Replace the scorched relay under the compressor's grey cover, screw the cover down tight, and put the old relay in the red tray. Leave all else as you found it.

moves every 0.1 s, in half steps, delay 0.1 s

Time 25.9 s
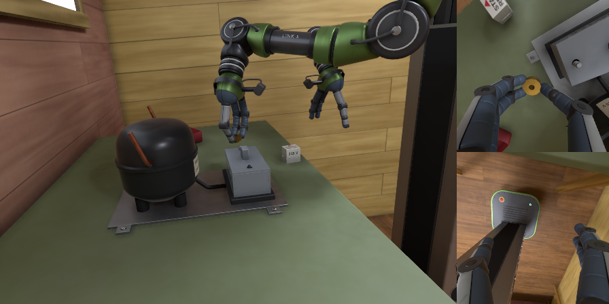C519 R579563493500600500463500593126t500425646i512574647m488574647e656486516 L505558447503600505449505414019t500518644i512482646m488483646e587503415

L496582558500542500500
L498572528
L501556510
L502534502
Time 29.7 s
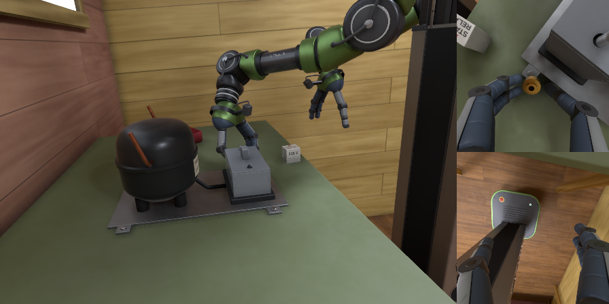C519 R579563494500600500463500593126t500425646i512574647m488574647e656486516 L509573446526595481424508436035t500527645i512474646m488474647e579499422

L502500498t500495500i500505500m500505500
L502502498
Lt500495500i500505500m500505500
Lt500495500i500505500m500505500
Lt500495500i500505500m500505500
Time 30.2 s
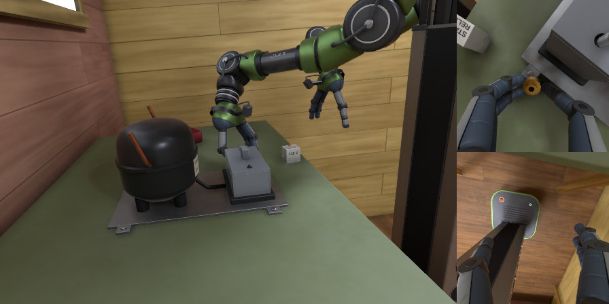C519 R579563494500600500463500593126t500425646i512574647m488574647e656486516 L509574446526595481423508436025t500522645i512479646m488479647e579499422

Lt500500501i500505500m500505500
Lt500499500i500501500m500502500
L502496500t500490496i500506497m500507497
L502478498t500481492i500512495m500513495
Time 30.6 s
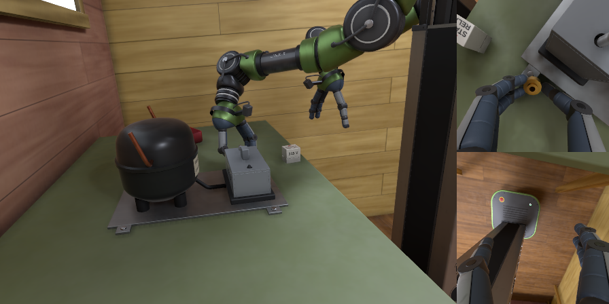C519 R579563494500600500463500593126t500425646i512574647m488574647e656486516 L509573446526595481423508436022t500521646i512482647m488481647e579499422

L502456498t500476488i500517493m500518492
L505428491506494501500t500478490
L511408479514484502500m500518493
L523394453530462504500i500517493
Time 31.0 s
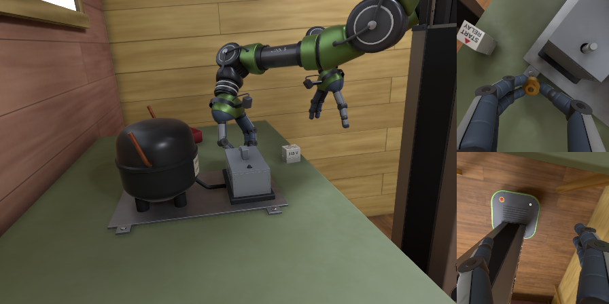C519 R579563494500600500463500593126t500425646i512574647m488574647e656486516 L509567445526595482424508435018t500517644i512483646m488482646e580500421

L534390426545440508500
L541400407557422508500
L540414399563412509500
L536434398564406505500
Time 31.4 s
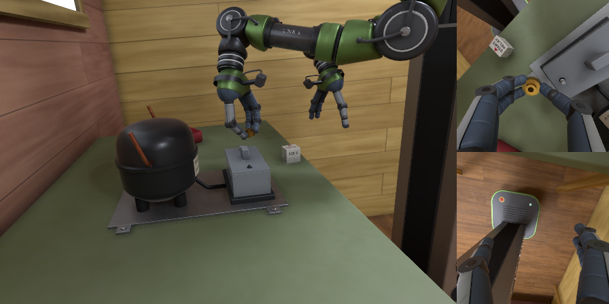C519 R579563494500600500463500593126t500425646i512574647m488574647e656486516 L513551436522597512446523419018t500517644i512483646m488482646e588504412

L530452399562402502500
L525468403561402500500
L521478406559400498500
L518484410559400494500
